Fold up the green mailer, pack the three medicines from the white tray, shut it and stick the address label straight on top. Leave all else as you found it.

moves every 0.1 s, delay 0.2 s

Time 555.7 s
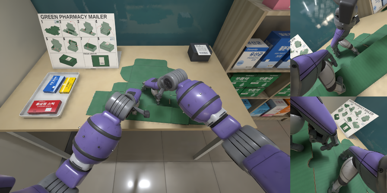C552 R507630353499600502434498575096t515491624i521606624m504606625r488607621e566582274 L490623334502599513483513402022t517479606i517428607m506456567r490459559e441601247 E507553

R502497497t500504500 L498497485i500503500
R501487497t500503500 L498497485t500497500i500502500
R500479499t500497499 L498498486i500502500
R507477502495507504500t499506501i500490502m499499499r500494500 L498499485t500497499i500502500e493499491
R520483505488519512500i500484502m499497498r500488500 L498501486t500497499i500503500
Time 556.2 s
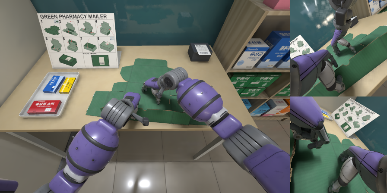C553 R508628351500600500434500575092t516495624i521606624m505597627r488607621e567581274 L490621326502599513483513402017t517475606i517431606m506456567r490459560e440602241 E507553

R531488507482528518500t500507500i500486500m499492498r500488500 L499502487t501496499i501504499m500500499r500500499
R535490507480531520500i500496500m500497499r500488500 L499502486t501496499i501504499r500499499
R534491506481531520500t500503500i500498500m500496500r500495500 L499501489t501495499i501504499m500499498r500499498
R534490506481532520500i500498500m500499500r500496500 Lt500495499i500504499m500499498
R534491506480532521500t500507501i500495500m500498500 Lt500495499i500504499m500499498r500499498
